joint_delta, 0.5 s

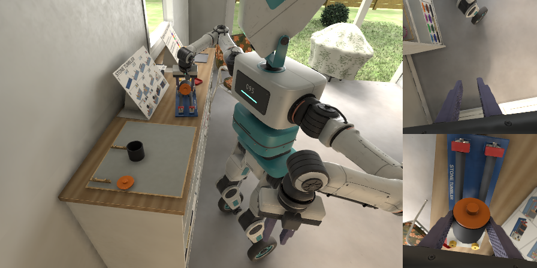R joints 66 110 -68 139 -101 104 -38, 202 -511 116, -15 -40 -90, 92 -38 2, 69. L joints 98 88 -79 115 -81 107 -96, 340 429 179, 0 0 -100, -82 58 0, 32. Torso joints 372. Base. Camera 640 590 750, -34 -69 -64, -90 43 2

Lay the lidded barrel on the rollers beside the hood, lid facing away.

R440466469510397532539488 B500500500
